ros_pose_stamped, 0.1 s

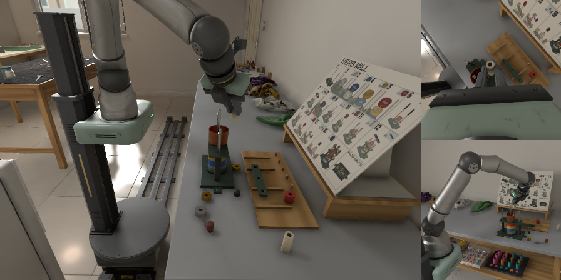R 473 -299 1023, 32 47 -82, 83 -56 0, 16. Base. Camera 398 -891 1240, 2 88 -47, 100 -1 3
pose: {position: {x: 0.4733, y: -0.2987, z: 1.0226}, orientation: {x: -0.843, y: -0.447, z: -0.265, w: 0.140}}
gripper: {position: 0.0159}
base: {forward: 0.0000, left: 0.0000, turn_left: 0.000}

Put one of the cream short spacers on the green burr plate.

pose: {position: {x: 0.4445, y: -0.3322, z: 1.0366}, orientation: {x: -0.804, y: -0.452, z: -0.337, w: 0.189}}
gripper: {position: 0.0091}
